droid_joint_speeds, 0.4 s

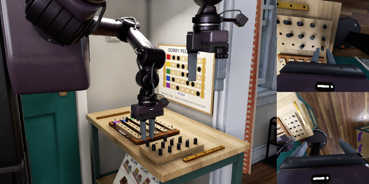R joints -41 134 58 123 -77 30 161, 399 -194 1131, 0 0 -100, 0 -100 0, 110. L joints 85 27 -110 116 -71 -14 -78, 343 75 883, 0 0 -100, -97 -25 0, 23. Torso joints 789. Base. Camera 69 -727 1252, 28 93 -24, 96 -29 -1

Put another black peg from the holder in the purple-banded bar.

[0.00, 0.00, 0.00, 0.00, 0.00, 0.00, 0.00, 0.00, 0.00, 0.01, 0.00, 0.00, 0.01, 0.00, -0.01, 0.80, 0.000, 0.000, 0.000, 0.000]
